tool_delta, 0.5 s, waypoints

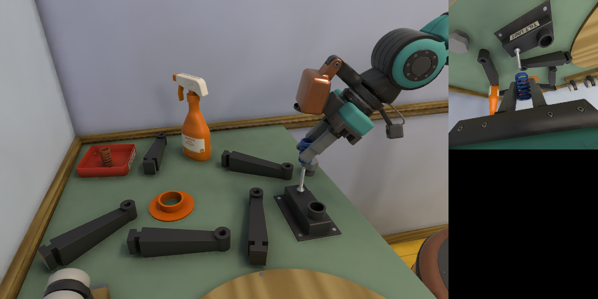R 155 288 487, -62 78 3, -4 0 -100, 26. Camera 424, 0 50 86, 100 1 0

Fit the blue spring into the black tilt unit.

R533499540500500500474
